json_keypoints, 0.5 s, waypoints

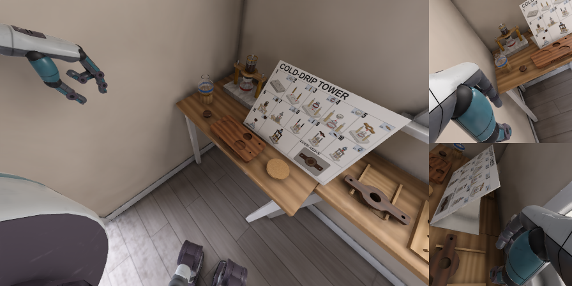R 582 -541 218, 3 1 -100, 79 62 3, 37, tips 21 29 153, 30 87 155, 6 87 154. L 419 479 292, 0 0 -100, -94 35 0, 22, tips 21 -29 154, 22 -87 155, 9 -55 93. Base. Camera 220 25 554, 52 19 -83, 35 -94 0
{"right": {"points": [578.7, -542.6, 337.8, 559.6, -559.1, 217.1, 604.5, -523.9, 218.7], "thumb": [21.1, 29.3, 153.4], "index": [29.7, 86.8, 154.6], "middle": [5.8, 86.7, 154.4]}, "left": {"points": [419.2, 479.1, 412.5, 400.0, 486.4, 292.4, 439.0, 471.9, 292.5], "thumb": [21.3, -28.8, 153.6], "index": [22.2, -87.0, 155.0], "middle": [9.0, -54.6, 93.0]}, "base": [0.0, 0.0, 0.000]}

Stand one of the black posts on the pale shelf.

{"right": {"points": [518.5, -620.2, 321.7, 496.7, -637.8, 201.6, 541.8, -602.4, 201.9], "thumb": [21.2, 29.0, 153.5], "middle": [5.3, 86.6, 154.4]}, "left": {"points": [419.1, 478.8, 412.7, 400.3, 485.9, 292.7, 438.4, 472.2, 292.7], "thumb": [21.9, -29.0, 153.6], "index": [23.6, -87.5, 155.0], "middle": [9.0, -54.7, 93.2]}, "base": [0.0, -0.2, 0.000]}
